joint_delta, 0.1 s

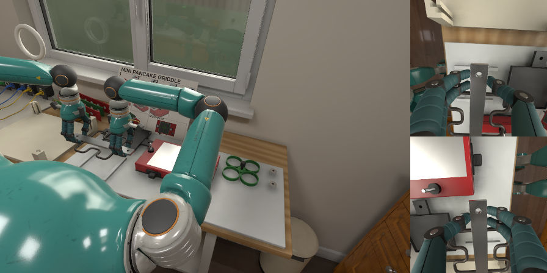R joints 128 32 -76 97 104 -90 -85, 410 75 124, 0 0 -100, -100 2 0, 24, tips 0 -21 145, 12 20 147, -12 20 147. L joints 137 92 -100 125 -71 82 57, 413 265 123, 0 0 -100, 100 -2 0, 24, tips 0 21 145, 12 -20 146, -12 -20 146. Torso joints 385. Base. Camera -126 -317 636, 81 16 -56, 26 -96 11

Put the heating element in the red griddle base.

R496563524521517469461485t500526488i500480492m500480492 L518428525456535515539485t500475489i500519493m500519493 T502 B500500500
